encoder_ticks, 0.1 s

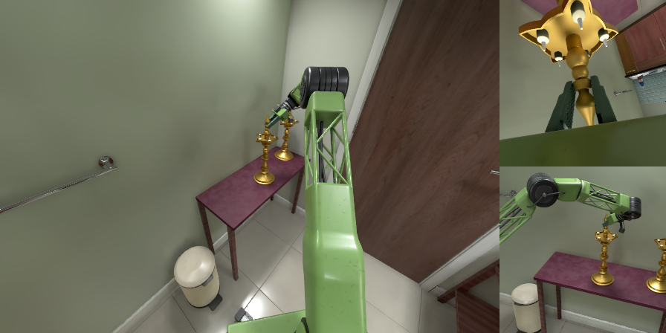R joints 14 47 65 44 92 59, 983 -61 1094, -12 75 -65, -99 -15 0, 27. Torso joints 566. Base. Head -9 35. Camera 27 182 1504, 81 -12 -58, -15 -99 0
2211,2584,2787,2550,3092,2714,27,566,0,0,2048,1950,2452

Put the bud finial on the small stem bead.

2211,2585,2787,2550,3091,2713,47,566,0,0,2048,1952,2452
